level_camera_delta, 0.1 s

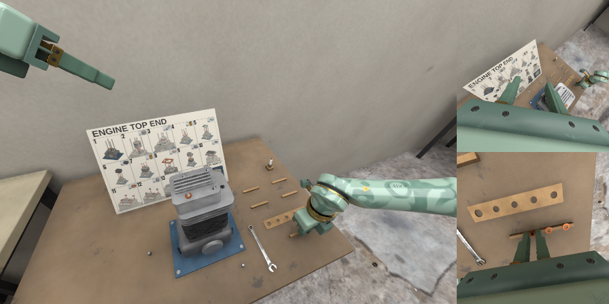R 242 543 240, 0 100 1, 94 0 35, 13. L -233 100 312, 39 71 58, 83 0 -56, 51. Base. Head 0 41. Camera 566, 0 66 75, 100 0 0

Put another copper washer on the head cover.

R495478500500496500487 L500500500 B500500500
